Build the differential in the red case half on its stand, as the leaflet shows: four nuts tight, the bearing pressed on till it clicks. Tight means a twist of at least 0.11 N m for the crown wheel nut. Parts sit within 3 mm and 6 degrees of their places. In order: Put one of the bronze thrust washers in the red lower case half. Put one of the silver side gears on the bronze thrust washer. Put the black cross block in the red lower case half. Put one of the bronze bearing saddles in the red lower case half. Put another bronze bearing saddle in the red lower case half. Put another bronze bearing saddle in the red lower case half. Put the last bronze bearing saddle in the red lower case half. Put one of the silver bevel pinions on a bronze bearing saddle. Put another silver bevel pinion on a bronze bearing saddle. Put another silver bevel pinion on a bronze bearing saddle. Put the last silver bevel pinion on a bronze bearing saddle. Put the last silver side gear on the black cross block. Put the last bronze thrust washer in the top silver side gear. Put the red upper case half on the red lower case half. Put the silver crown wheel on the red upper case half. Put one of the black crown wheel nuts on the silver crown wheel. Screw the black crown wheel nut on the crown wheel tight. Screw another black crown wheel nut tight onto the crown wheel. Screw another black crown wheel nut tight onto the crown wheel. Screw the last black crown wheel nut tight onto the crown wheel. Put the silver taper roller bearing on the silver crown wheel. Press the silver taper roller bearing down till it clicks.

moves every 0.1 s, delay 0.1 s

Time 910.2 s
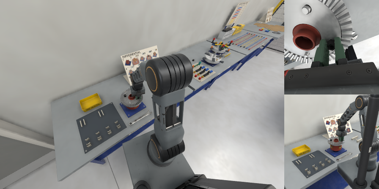C551 R494644358500600500597500524016e518540298

R500500500500535500500
R500500500500540500500
R500500500500536501500
R500499500500530501500
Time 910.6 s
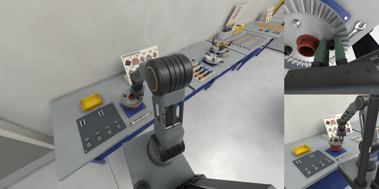C551 R494644358500600500597500476016e518540298

R500499500500520501500
R500499500500510500500
R500499500500505500500
hold
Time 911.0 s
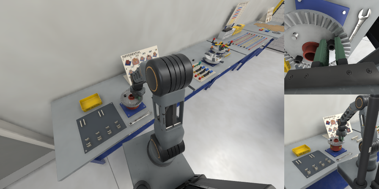C551 R494644358500600500585500448016e518540298

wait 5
R500499500500501500512
hold
hold
hold
hold
